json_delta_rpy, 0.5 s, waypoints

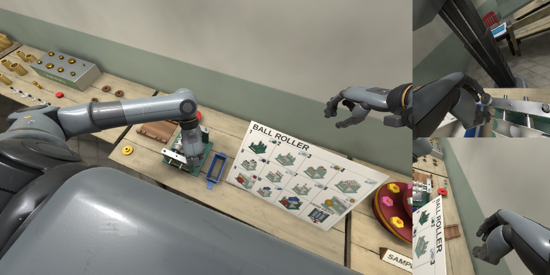R 522 -217 1147, 0 -1 -100, 78 62 0, 21, tips 17 28 123, 25 66 125, 6 65 125, -13 40 67. L 331 172 949, 0 1 -100, 80 60 1, 33, tips 17 -23 123, 26 -75 125, 6 -71 124, -13 -40 66. Base. Head 22 60. Camera 113 22 1546, 46 19 -87, 37 -93 0

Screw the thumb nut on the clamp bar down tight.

{"right": {"position": {"x": -0.5, "y": 1.7, "z": 0.6}, "rotation": {"roll": -0.1, "pitch": 0.0, "yaw": 0.0}, "thumb": {"thumb_x": 0.1, "thumb_y": 0.0, "thumb_z": 0.0}, "index": {"index_x": -0.2, "index_y": 0.1, "index_z": 0.0}, "middle": {"middle_x": 0.0, "middle_y": 0.1, "middle_z": 0.0}, "ring": {"ring_x": -0.1, "ring_y": 0.1, "ring_z": -0.4}}, "left": {"position": {"x": -23.3, "y": 25.7, "z": -1.3}, "rotation": {"roll": 0.1, "pitch": -0.1, "yaw": -0.1}, "grip": 0.31, "thumb": {"thumb_x": 0.0, "thumb_y": -0.1, "thumb_z": 0.0}, "index": {"index_x": -0.6, "index_y": 5.3, "index_z": -0.9}, "middle": {"middle_x": 0.0, "middle_y": 1.5, "middle_z": 0.1}, "ring": {"ring_x": -0.1, "ring_y": 0.0, "ring_z": 0.2}}, "base": {"forward": 0.1, "left": 0.0, "turn_left": 0.0}}
